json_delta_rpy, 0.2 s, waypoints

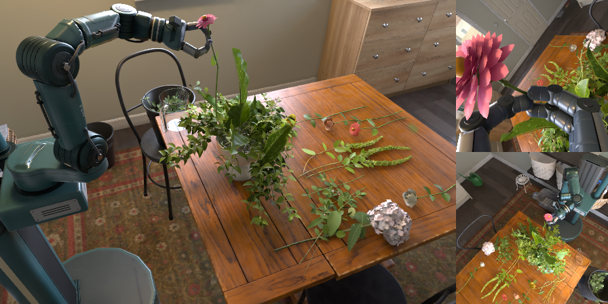R 569 22 494, 91 -31 -26, -41 -63 -67, 0, tips 0 -6 109, 10 3 110, -10 0 108. Camera 300 -785 858, 27 70 -66, 93 -36 0

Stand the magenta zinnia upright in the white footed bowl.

{"arm": {"position": {"x": 0.3, "y": -4.7, "z": -21.5}, "rotation": {"roll": 3.9, "pitch": -1.0, "yaw": -1.9}, "thumb": {"thumb_x": 0.0, "thumb_y": 4.0, "thumb_z": -2.9}, "index": {"index_x": 0.0, "index_y": -4.4, "index_z": -2.4}, "middle": {"middle_x": 0.0, "middle_y": -2.2, "middle_z": -1.2}}}
